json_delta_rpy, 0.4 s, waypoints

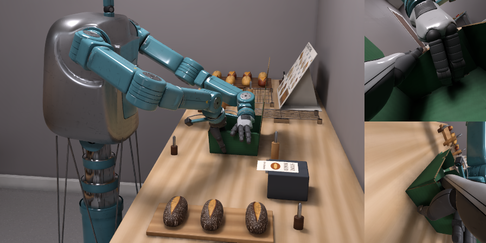R 487 -102 20, 31 -4 -95, 1 100 -3, 6, tips 15 39 123, 22 61 125, 4 60 125. L 546 -111 18, -3 -46 -89, -14 88 -45, 29, tips 54 -104 74, 27 -143 97, 4 -153 102. Base. Camera 589 -1724 593, -15 95 -28, 99 15 0

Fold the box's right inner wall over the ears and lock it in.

{"right": {"position": {"x": -0.5, "y": -0.4, "z": 9.1}, "rotation": {"roll": 1.8, "pitch": -0.3, "yaw": -1.3}, "grip": 0.04, "thumb": {"thumb_x": 0.4, "thumb_y": -0.5, "thumb_z": 0.0}, "index": {"index_x": -0.8, "index_y": -0.8, "index_z": 0.1}, "middle": {"middle_x": 0.3, "middle_y": -3.3, "middle_z": -1.6}}, "left": {"position": {"x": -1.4, "y": 12.2, "z": -22.7}, "rotation": {"roll": -0.9, "pitch": -1.3, "yaw": -0.4}, "grip": 0.33, "thumb": {"thumb_x": 2.9, "thumb_y": 3.0, "thumb_z": 2.8}, "index": {"index_x": -0.5, "index_y": 0.7, "index_z": 0.6}, "middle": {"middle_x": -0.1, "middle_y": 0.0, "middle_z": 0.0}}}
